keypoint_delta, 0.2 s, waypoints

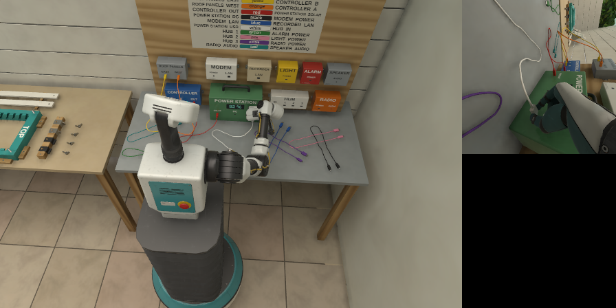R 140 1274 1217, 7 76 65, -100 9 0, 3, tips 19 36 124, 15 63 127, 7 44 65, -10 42 58, -21 41 52. Base. Camera 2168, 1 80 60, 100 -1 0

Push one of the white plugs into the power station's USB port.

R500495508499508489508507490t499509497i501490497m500500500r500501499l500500500 B500500500
